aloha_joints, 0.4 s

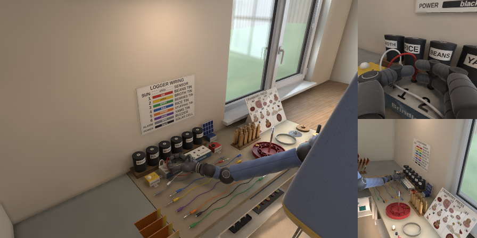R joints 31 17 -73 76 30 -7 127, 896 140 75, 86 50 -7, 50 -87 4, 1, tips 0 -18 159, 15 5 161, -15 8 162. Torso joints 908. Base. Camera -91 650 937, 76 -45 -46, -52 -85 -3
[0.537, 0.302, -1.272, 1.322, 0.518, -0.126, 2.223, 0.01, 0.000, -0.018, 0.159, 0.015, 0.005, 0.161, -0.015, 0.008, 0.162, 0.908, 0.000, 0.000, 0.000]

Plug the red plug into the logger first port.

[0.531, 0.300, -1.272, 1.308, 0.517, -0.116, 2.224, 0.00, 0.000, 0.001, 0.147, 0.015, -0.010, 0.150, -0.015, -0.011, 0.150, 0.907, 0.000, 0.000, 0.000]
